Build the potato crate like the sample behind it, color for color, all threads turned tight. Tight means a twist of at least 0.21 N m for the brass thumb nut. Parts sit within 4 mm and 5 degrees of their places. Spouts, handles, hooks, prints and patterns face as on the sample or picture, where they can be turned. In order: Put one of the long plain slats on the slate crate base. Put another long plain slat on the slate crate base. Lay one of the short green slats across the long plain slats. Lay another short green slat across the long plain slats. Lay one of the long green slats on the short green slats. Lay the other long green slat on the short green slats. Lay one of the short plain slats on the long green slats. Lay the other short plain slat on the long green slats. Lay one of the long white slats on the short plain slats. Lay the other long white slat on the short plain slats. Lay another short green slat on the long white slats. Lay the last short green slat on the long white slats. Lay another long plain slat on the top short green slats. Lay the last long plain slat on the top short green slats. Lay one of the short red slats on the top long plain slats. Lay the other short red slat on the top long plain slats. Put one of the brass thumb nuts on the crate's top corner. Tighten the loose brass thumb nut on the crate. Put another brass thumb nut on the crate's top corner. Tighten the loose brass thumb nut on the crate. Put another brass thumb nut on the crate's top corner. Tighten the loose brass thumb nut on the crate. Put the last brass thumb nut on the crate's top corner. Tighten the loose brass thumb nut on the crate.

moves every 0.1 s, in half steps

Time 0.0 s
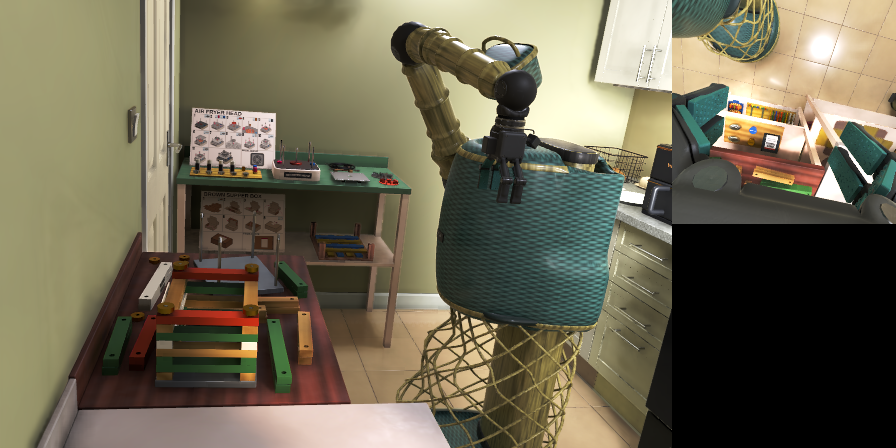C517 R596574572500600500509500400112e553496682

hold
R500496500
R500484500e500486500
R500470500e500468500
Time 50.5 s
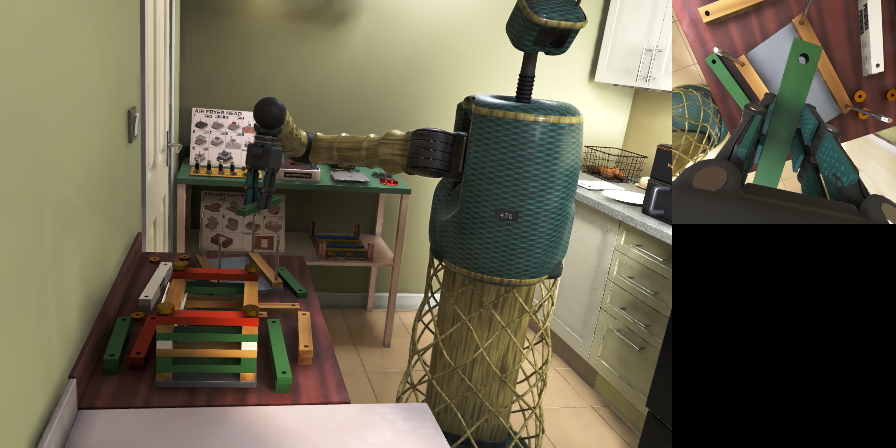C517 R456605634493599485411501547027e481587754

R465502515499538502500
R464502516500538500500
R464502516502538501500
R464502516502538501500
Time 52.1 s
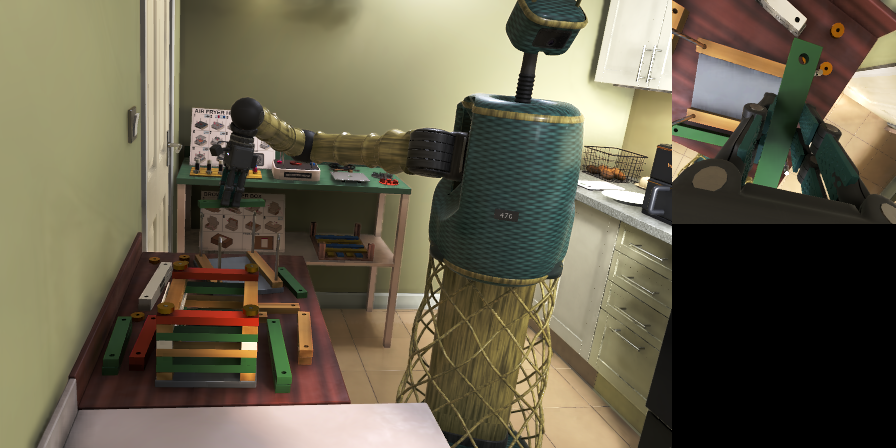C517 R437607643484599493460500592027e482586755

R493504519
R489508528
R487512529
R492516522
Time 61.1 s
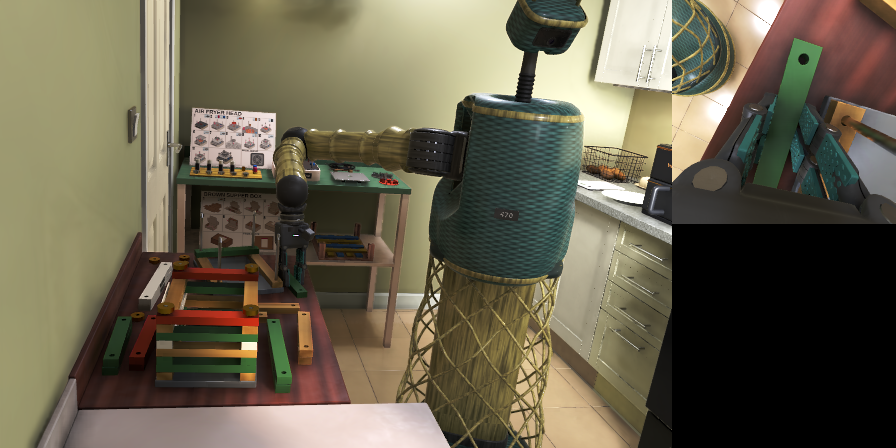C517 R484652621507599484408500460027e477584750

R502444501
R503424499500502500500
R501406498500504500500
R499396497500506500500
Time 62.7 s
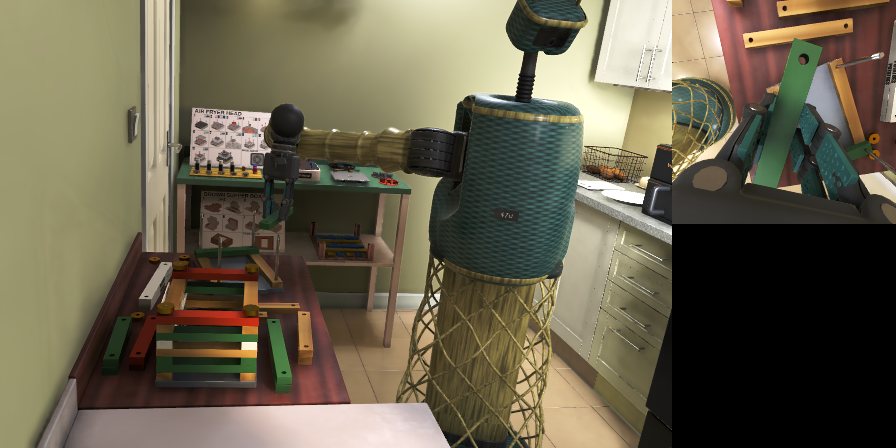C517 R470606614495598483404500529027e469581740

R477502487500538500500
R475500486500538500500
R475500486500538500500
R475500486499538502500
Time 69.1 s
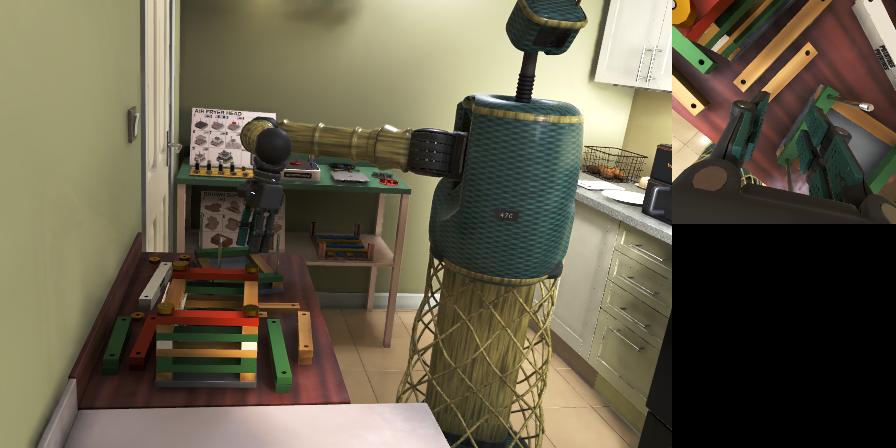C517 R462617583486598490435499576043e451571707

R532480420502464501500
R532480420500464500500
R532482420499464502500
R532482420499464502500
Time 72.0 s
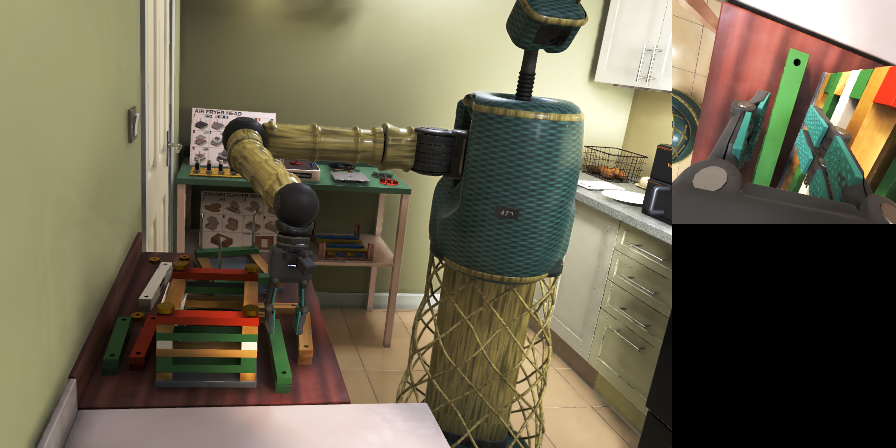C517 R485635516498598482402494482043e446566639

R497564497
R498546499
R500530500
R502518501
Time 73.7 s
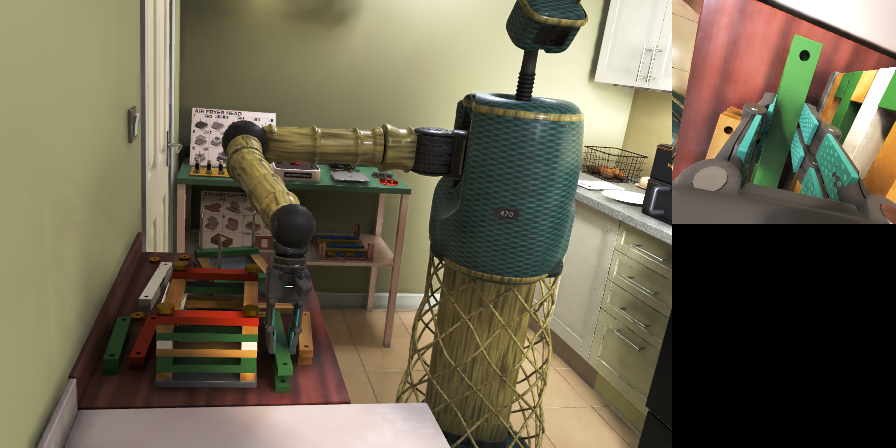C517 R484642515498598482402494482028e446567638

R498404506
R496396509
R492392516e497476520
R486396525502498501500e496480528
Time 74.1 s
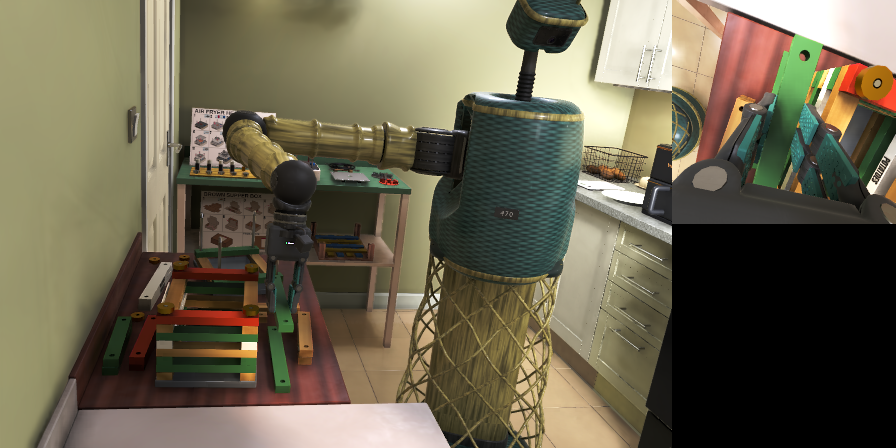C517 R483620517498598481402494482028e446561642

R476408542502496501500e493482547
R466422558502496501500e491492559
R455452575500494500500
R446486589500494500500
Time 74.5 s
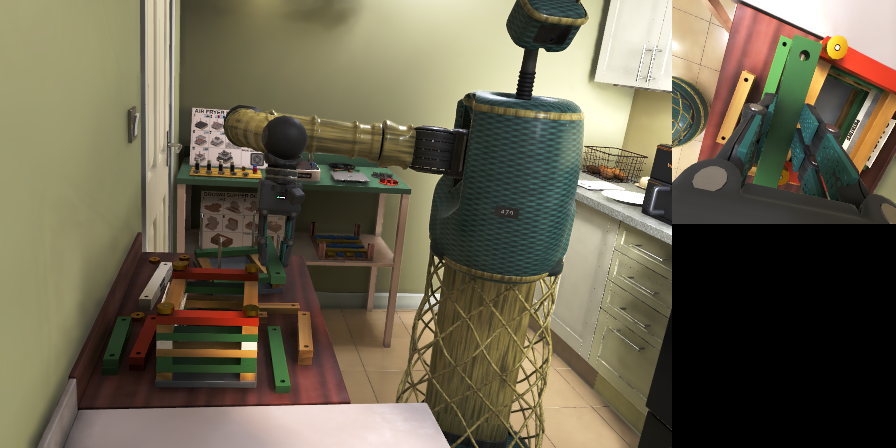C517 R477604527498598481402494479028e444559656

R442502593502494501500
R442502593502494501500
R444502592502494501500
R444502592502494501500
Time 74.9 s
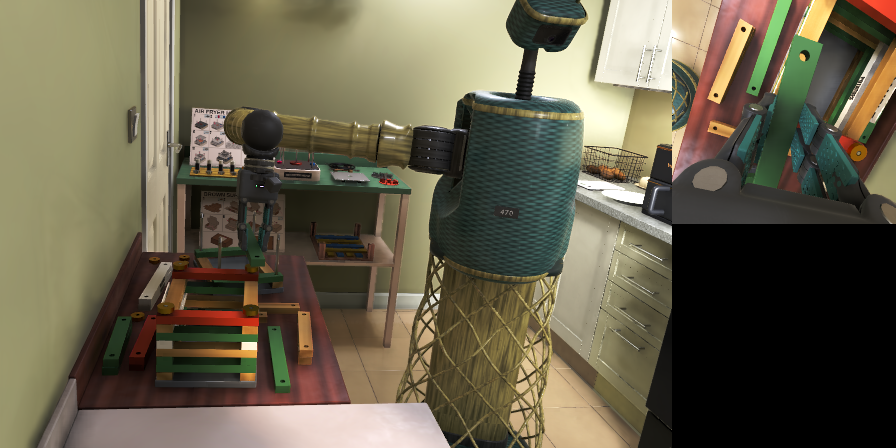C517 R463604550499598481404494474028e445563679

R446502593502492501500
R443504594500492500500
R442504593500494500500
R444504592502494501500
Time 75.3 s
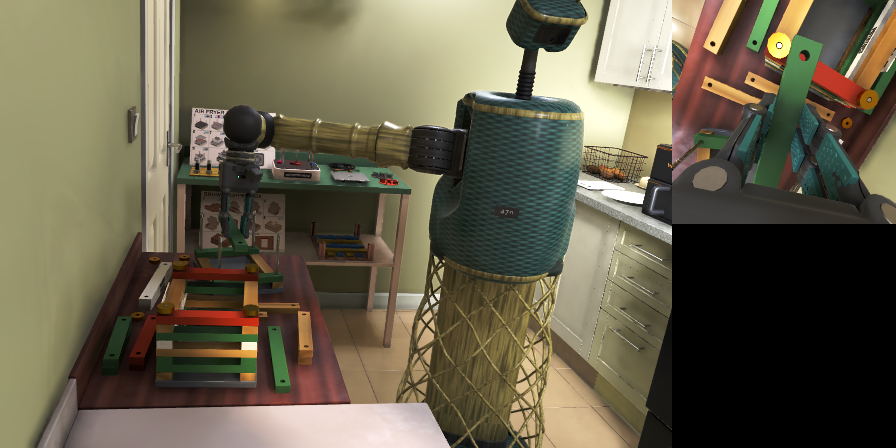C517 R451605571500598481405494468028e449567701

R447504591502494501500
R447502591502494501500
R447502591502494501500
R448502587502494501500
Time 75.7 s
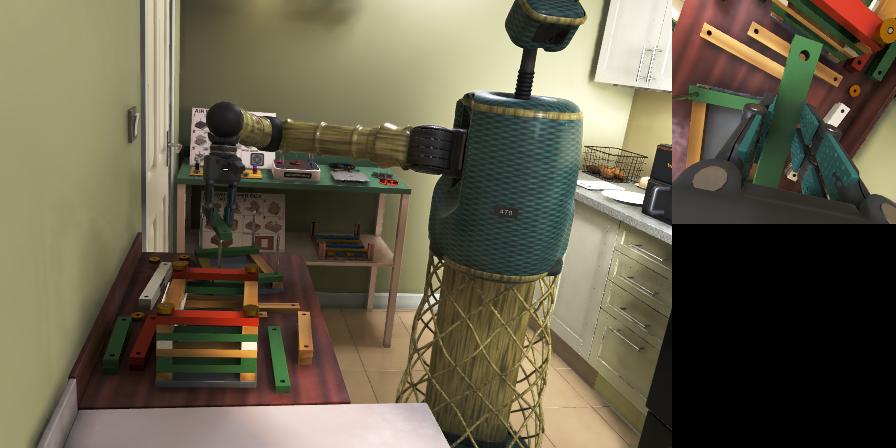C517 R438606592501598481407494464028e456573719

R455502575502494501500
R465500559502496501500
R478500543
R488498527499498502500
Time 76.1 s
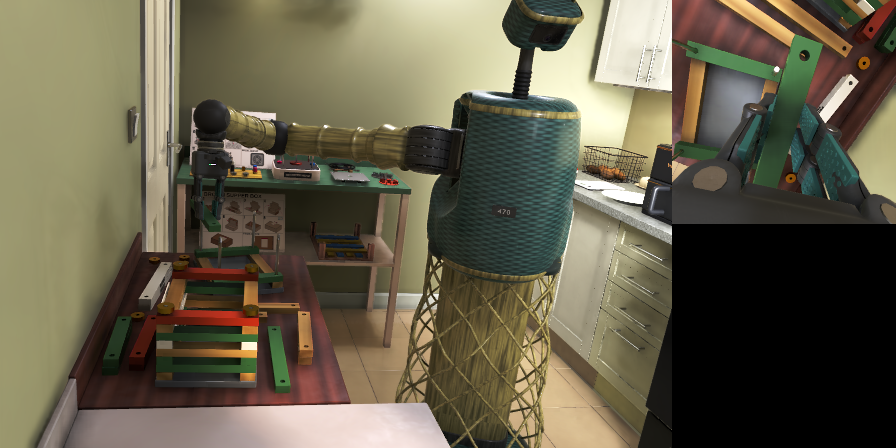C517 R429607606502598482408494461028e461576729

R496496516
R502496507502498501500
R506498502
hold
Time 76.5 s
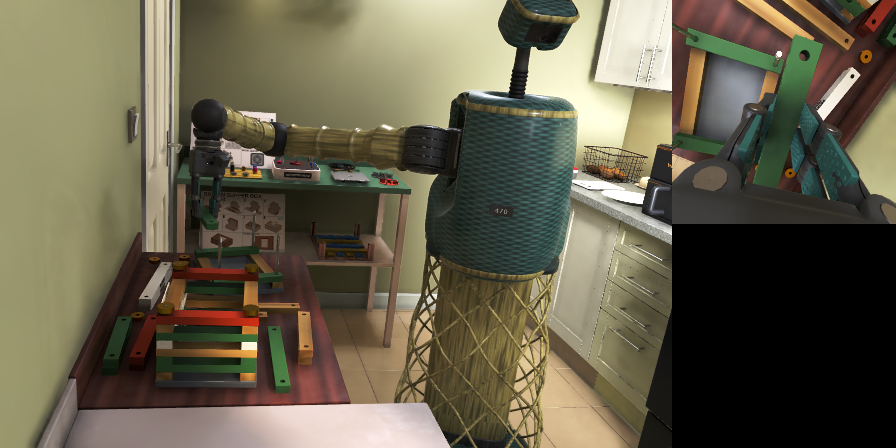C517 R427607609502598482409494459028e462577731

hold
hold
hold
hold
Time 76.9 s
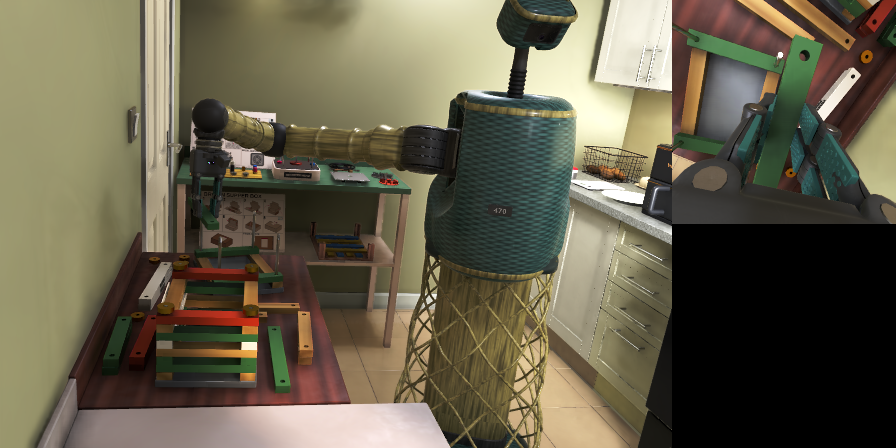C517 R428607609502598482409494460028e462577731

R505498498
R507500498
hold
hold
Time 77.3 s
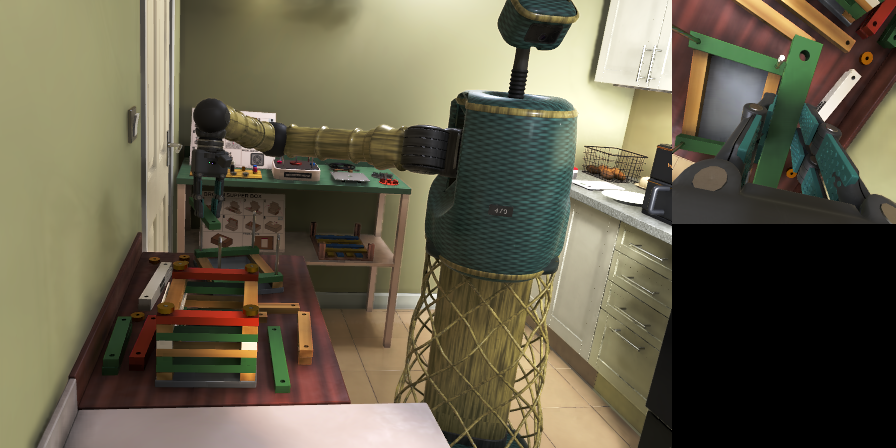C517 R429607609502598482409494460028e462577731

hold
R509506504e503518503
R518512509e509520516
R520518510
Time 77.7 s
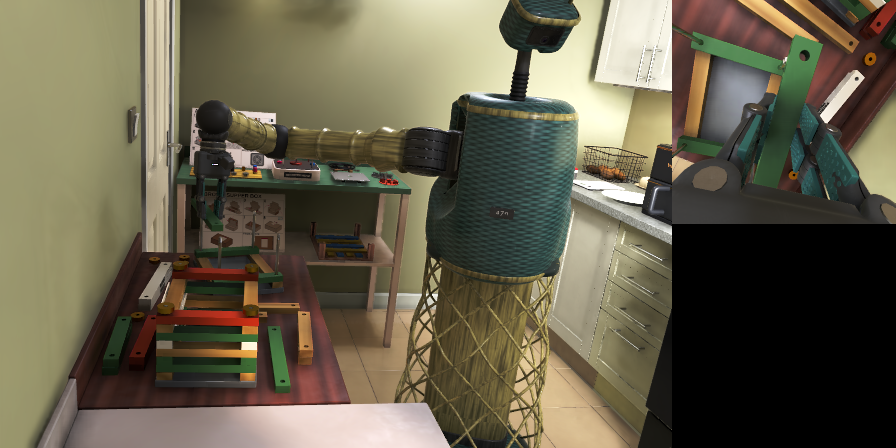C517 R431608610501598482409494460028e463579732

R517522506
R509524504
R502524501
R500518500
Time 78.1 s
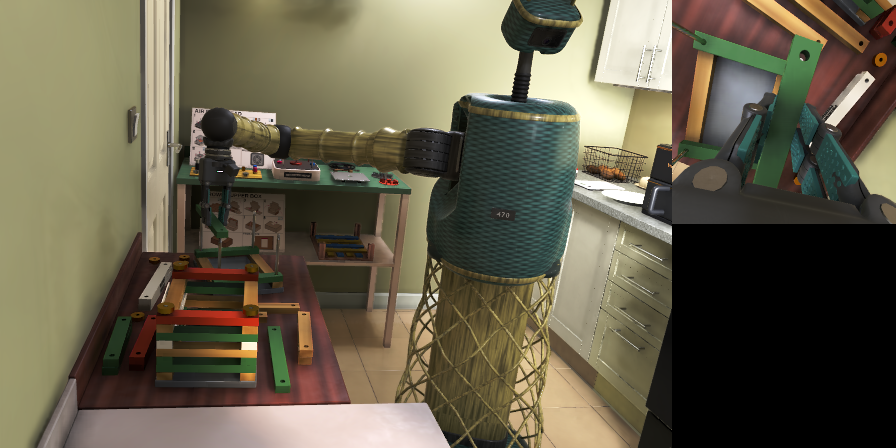C517 R433613610502598482409494460028e464580734

R500514500
R499514502
hold
hold
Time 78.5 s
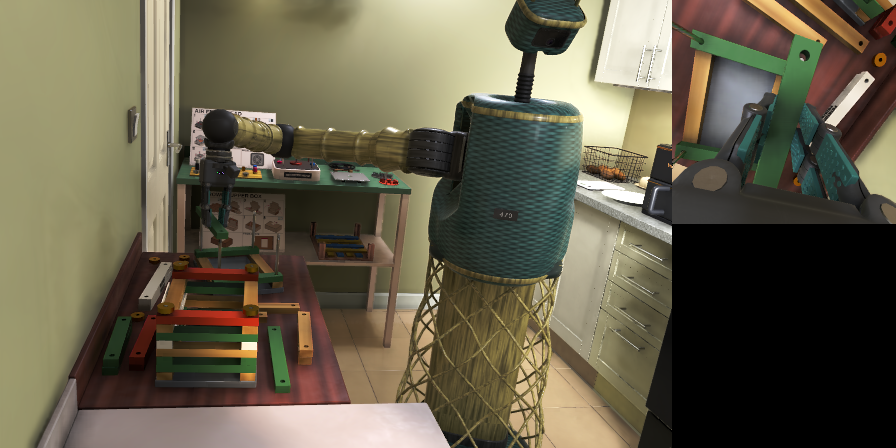C517 R433613610501598482409493460028e465580735

R497502501
R497490501
R494474498
R495464496
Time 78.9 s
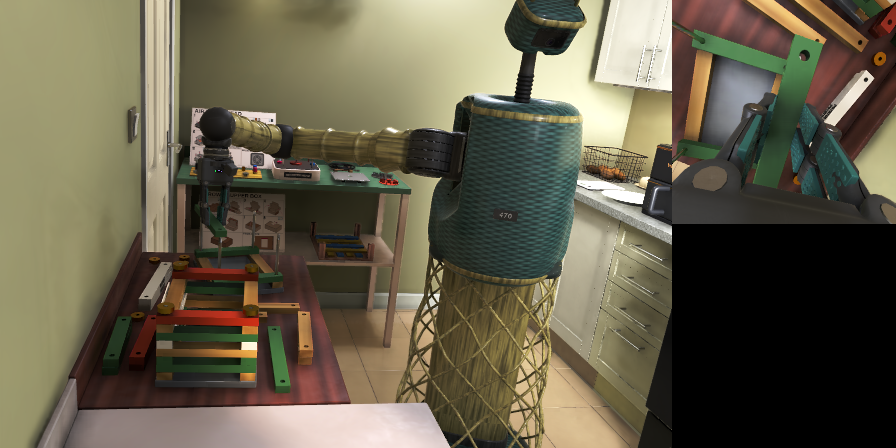C517 R432611611502598482409494460028e464580734

R493472491
R492484488
R493490489
R498492493
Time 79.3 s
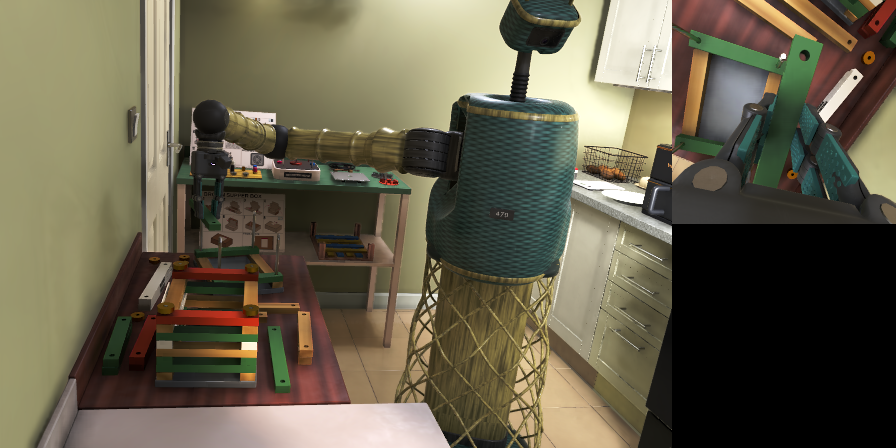C517 R428607609502598482409495459028e462579731

hold
hold
hold
hold
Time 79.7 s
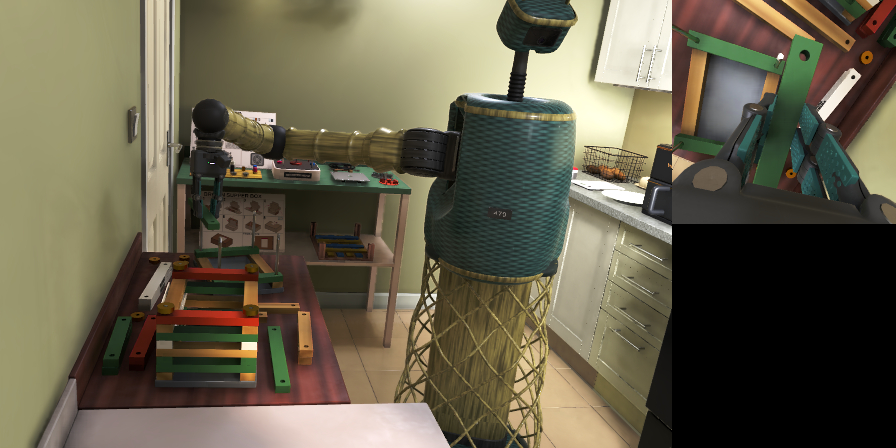C517 R428607609502598482409494460028e462579730

hold
hold
R514504503
R522510508
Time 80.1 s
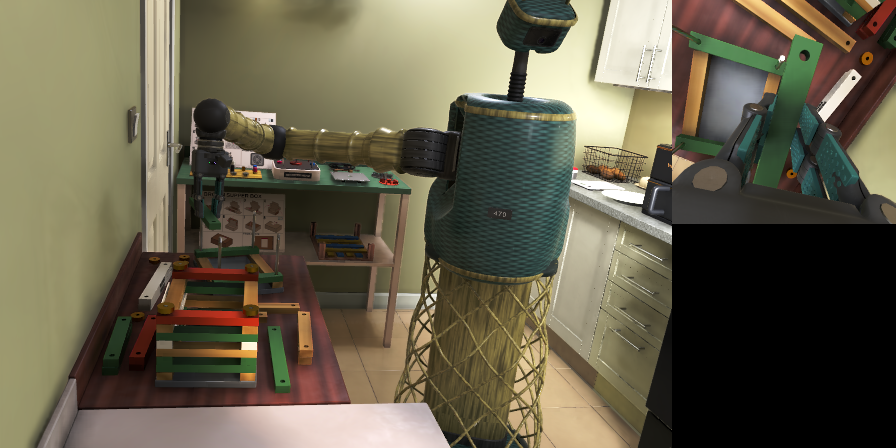C517 R430607609502598482409494460028e462579731

R522518510
R516524508
R510524502
R504522500
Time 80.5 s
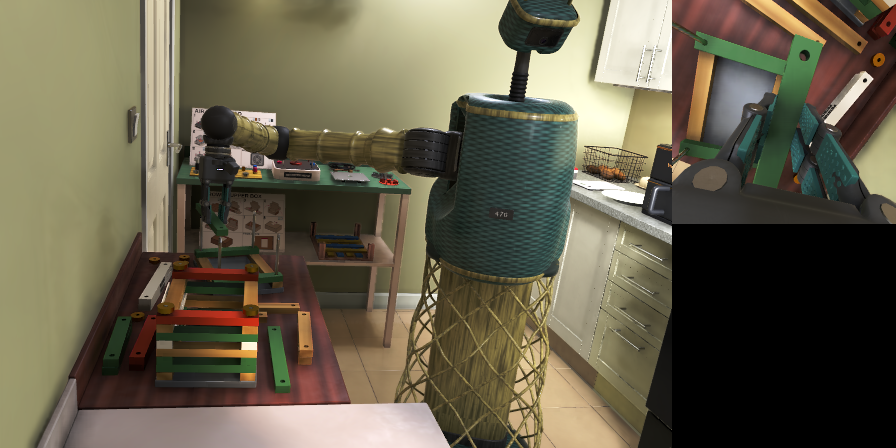C517 R433611610501598482409494460028e464580734

R500520500
R497516501
R497512501
hold
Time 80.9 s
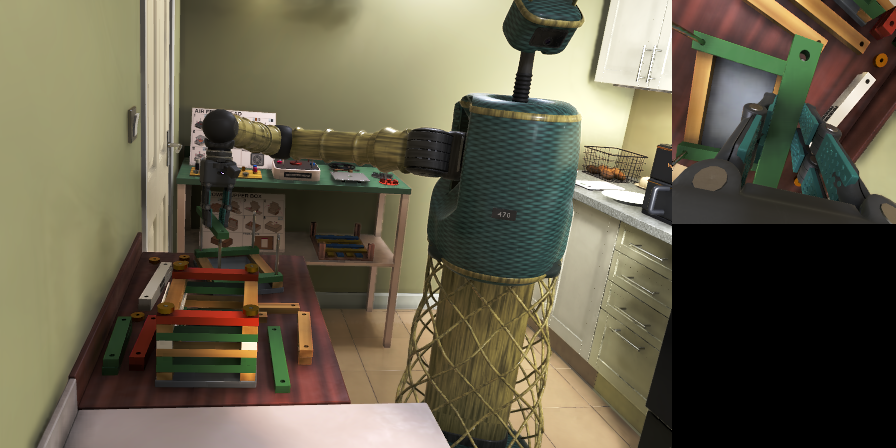C517 R434613610501598482409493460028e465580734

hold
hold
R495500502
R493488502
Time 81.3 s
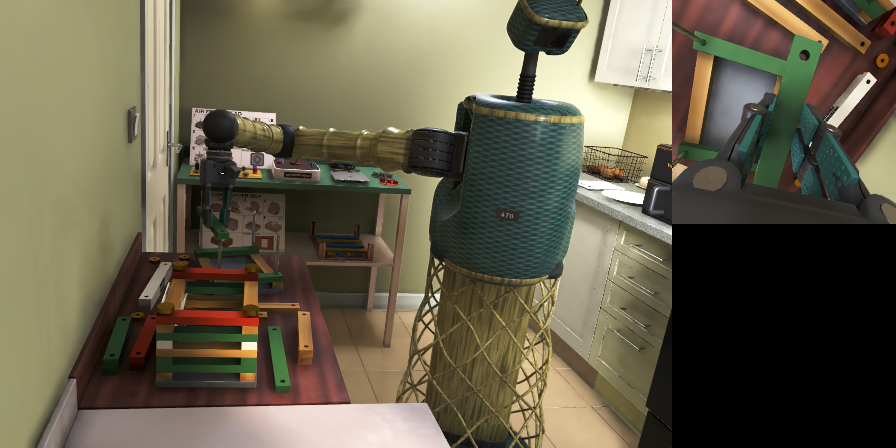C517 R434613610501598482409494460028e465580734

R494474498
R496464494
R493472491
R492484488
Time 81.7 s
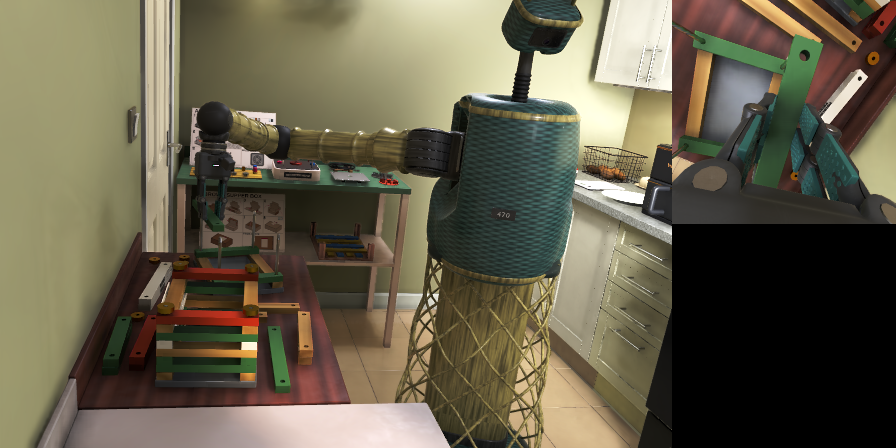C517 R430608610502598482409495460028e463580732

R493490489
R498492493
R503494497
hold
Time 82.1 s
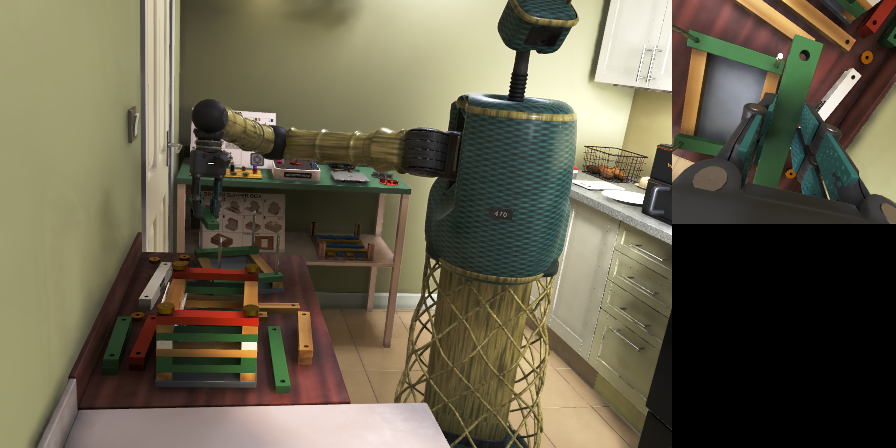C517 R428607609502598482409494460028e462579730

hold
hold
hold
hold
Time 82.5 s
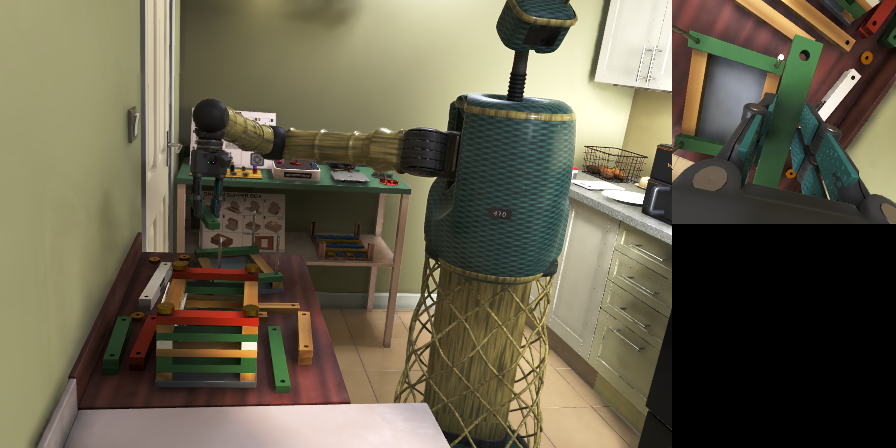C517 R429607609502598482409494460028e462579730

R514504503
R522512508e511496521
R522518510e512500519
R519522507e511506517
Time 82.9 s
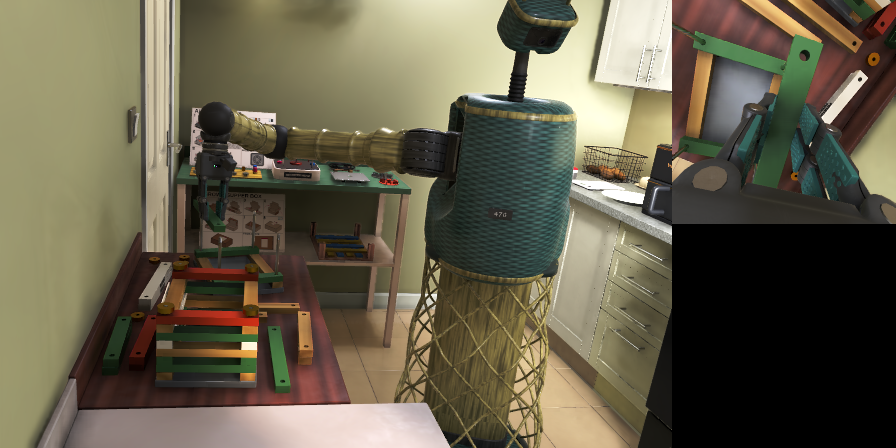C517 R432609610501598482409494460028e463579733

R510524502e509504516
R504526501
R500518500
R498514499
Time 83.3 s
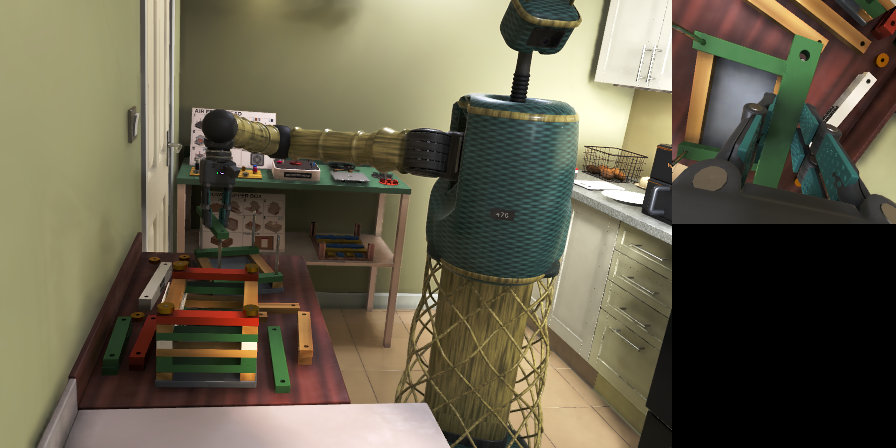C517 R434613610501598482409494460028e464579734

hold
hold
R497502501
R495488502
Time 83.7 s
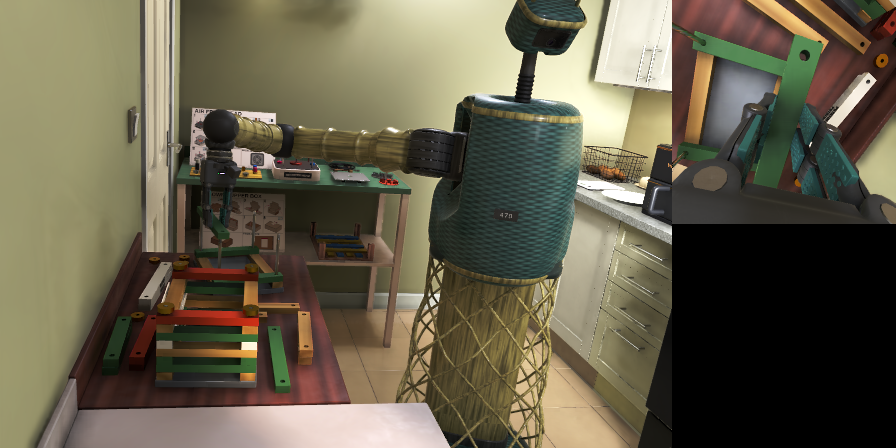C517 R434613610501598482409494459028e465580735

R489474500
R486470497
R486476493
R487486489
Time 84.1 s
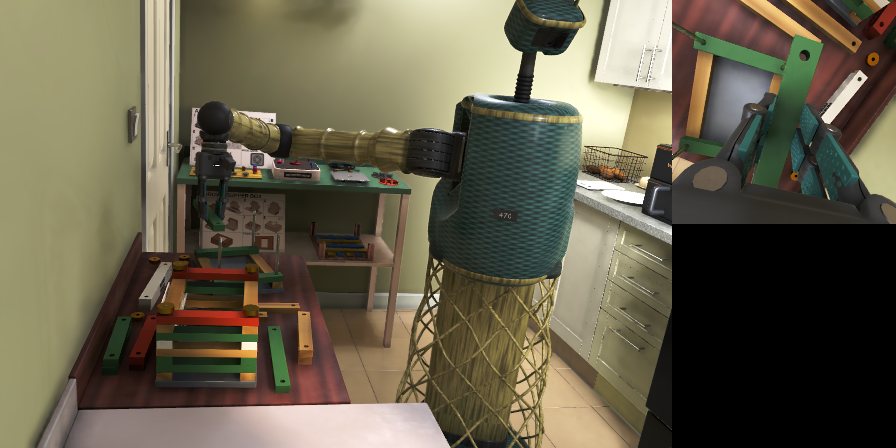C517 R431608610502598482409494460028e463579732

R491490490
R496492494
hold
hold
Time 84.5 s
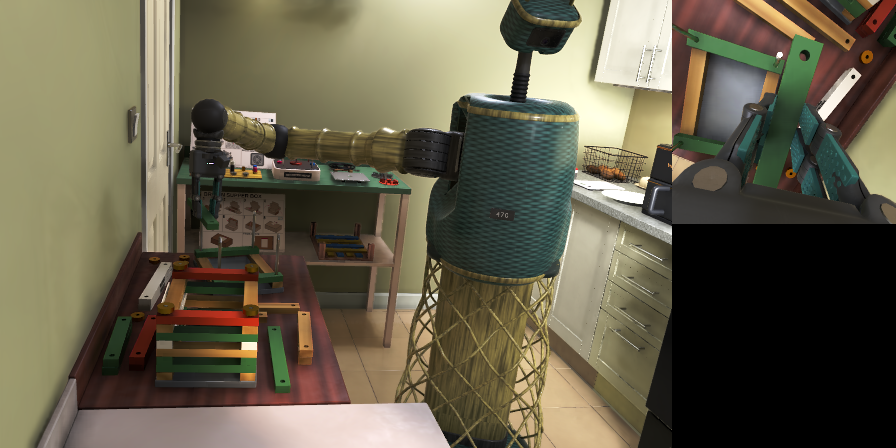C517 R428607609502598482409494460028e462579731

R510496497
hold
hold
hold
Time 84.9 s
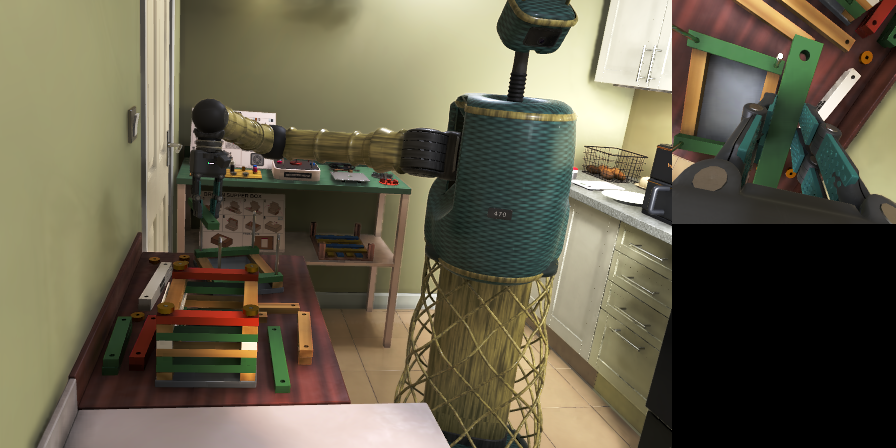C517 R428607609502598482409494460028e462579730

hold
R507498498
R506498500
hold
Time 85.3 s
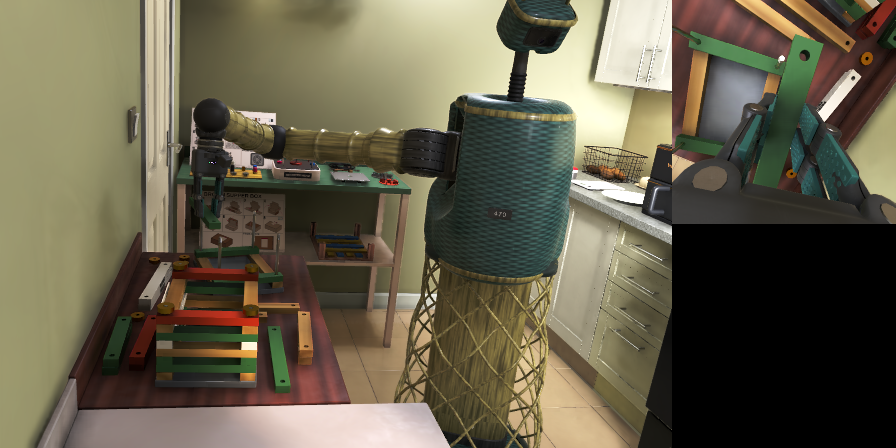C517 R429607609502598482409494460028e462579730

hold
hold
R509506504
R518514509
